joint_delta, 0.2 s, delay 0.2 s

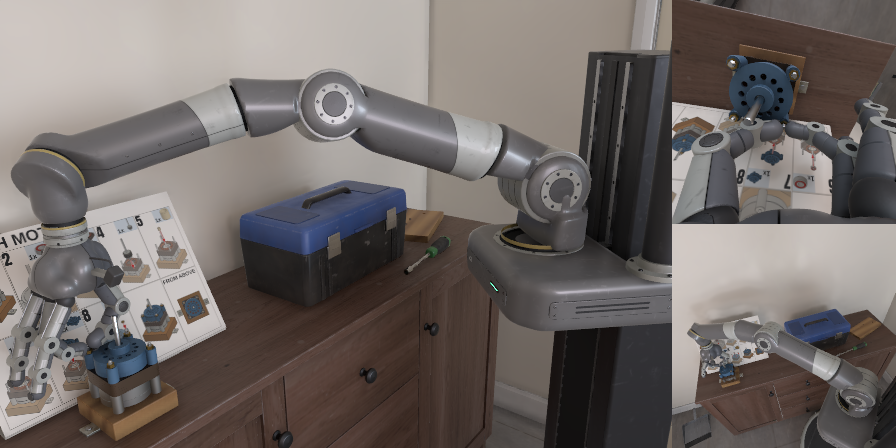R joints -4 63 12 43 -38 90 -66, 803 110 113, 0 0 -100, 61 79 0, 2, tips 0 -14 159, 30 100 174, 0 12 161, -30 95 176. Torso joints 723. Base. Camera 473 915 555, -7 -95 -31, -100 8 -3

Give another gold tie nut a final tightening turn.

R500500500501500499499509t500495500i500503499m500505500r500502499 B500500500
